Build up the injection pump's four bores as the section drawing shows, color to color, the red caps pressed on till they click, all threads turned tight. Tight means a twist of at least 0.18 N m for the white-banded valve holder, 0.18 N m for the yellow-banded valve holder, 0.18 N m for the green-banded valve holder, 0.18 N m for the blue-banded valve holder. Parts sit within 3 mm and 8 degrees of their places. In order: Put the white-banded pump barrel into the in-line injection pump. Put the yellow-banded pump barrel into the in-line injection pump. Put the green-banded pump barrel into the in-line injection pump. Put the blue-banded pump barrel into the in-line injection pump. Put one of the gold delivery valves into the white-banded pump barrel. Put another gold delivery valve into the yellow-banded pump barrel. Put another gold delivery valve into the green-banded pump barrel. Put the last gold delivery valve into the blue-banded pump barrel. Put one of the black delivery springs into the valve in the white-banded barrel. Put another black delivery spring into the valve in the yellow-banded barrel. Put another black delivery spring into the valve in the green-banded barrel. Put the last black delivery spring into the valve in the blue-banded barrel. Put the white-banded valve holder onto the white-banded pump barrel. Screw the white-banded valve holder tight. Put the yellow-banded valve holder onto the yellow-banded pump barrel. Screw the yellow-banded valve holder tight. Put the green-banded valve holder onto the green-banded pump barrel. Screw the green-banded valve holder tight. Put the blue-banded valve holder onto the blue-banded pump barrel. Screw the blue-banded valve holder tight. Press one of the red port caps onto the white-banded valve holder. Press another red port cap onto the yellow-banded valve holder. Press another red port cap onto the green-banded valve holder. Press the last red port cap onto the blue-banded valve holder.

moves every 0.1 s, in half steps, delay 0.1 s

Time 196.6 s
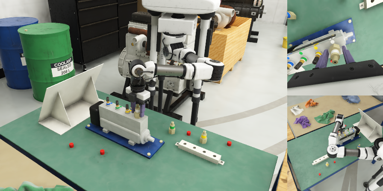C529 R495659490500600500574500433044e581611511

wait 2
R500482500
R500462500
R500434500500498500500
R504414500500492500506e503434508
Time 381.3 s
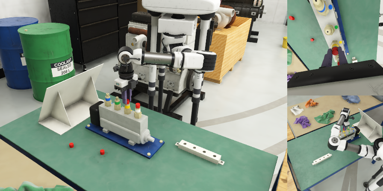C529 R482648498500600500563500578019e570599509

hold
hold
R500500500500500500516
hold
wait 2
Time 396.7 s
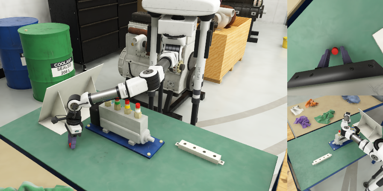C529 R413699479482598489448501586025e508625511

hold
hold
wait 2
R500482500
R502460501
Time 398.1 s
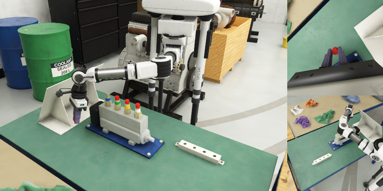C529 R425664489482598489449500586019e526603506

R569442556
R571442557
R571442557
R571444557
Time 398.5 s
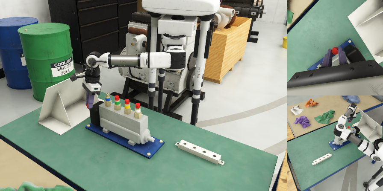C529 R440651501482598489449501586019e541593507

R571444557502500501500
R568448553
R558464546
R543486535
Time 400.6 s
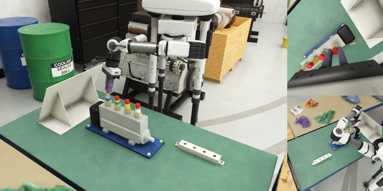C529 R457643516482598490449500586019e556587509

R496508498
R498510499
R500512500
R500512500
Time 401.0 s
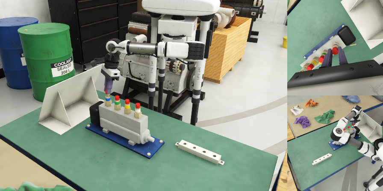C529 R457645515482598489449500586019e556588509

R500512500
R500512500
R500510500
R500510500
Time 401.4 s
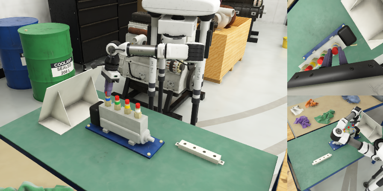C529 R457647515482598490449500586019e556589508

R500512500
R500514500
R500512500
hold
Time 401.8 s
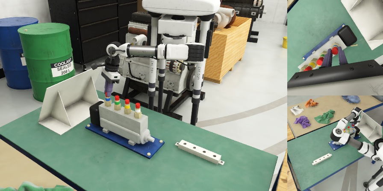C529 R457648515482598489448500586019e556590508

hold
R500506500
R500502500
R500500500
R500498500
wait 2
R500498500500500500516
hold
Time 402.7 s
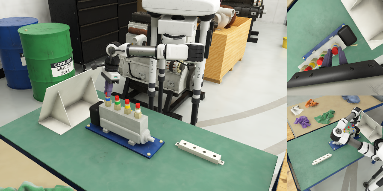C529 R457648515482598489448500586019e556589508

hold
hold
hold
hold
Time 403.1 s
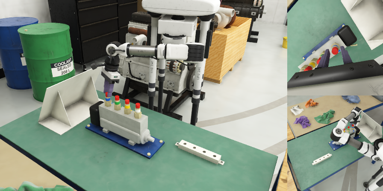C529 R457647515482598489448500586035e556589508

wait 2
R502484501502500496525
R502466501503500493500
R503442503504500491500
R508424506504500491500e486478502
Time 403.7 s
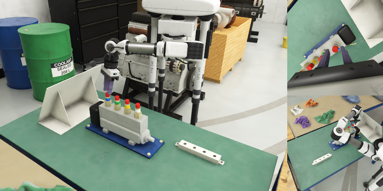C529 R457640516486599492448500586035e554586509

R517418515503500493500e494488499
R526426521505500494500e500484504
R529442524506500492500e507478510
R525458522504500491500e502478510
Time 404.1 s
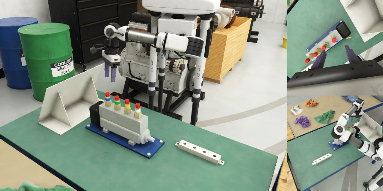C529 R462624520492600495449500586060e554582510

R519474515504500491500
R515484511506500492500
R507492508506500492500
R505496504504500491500
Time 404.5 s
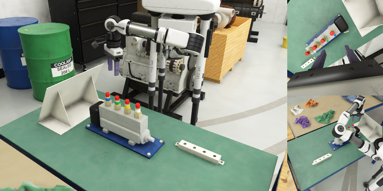C529 R465620523498600499448500586060e553579511

hold
hold
hold
hold
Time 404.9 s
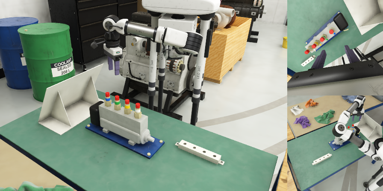C529 R465620523500600500448500586060e552579511

hold
hold
hold
hold
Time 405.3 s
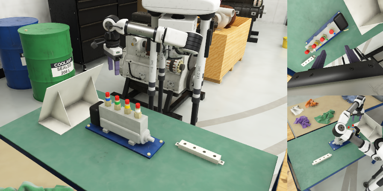C529 R465620523500600500448500586060e552579511

hold
hold
hold
hold
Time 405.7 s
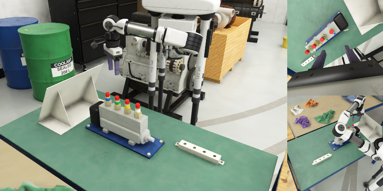C529 R465620523500600500448500586060e552579511

done
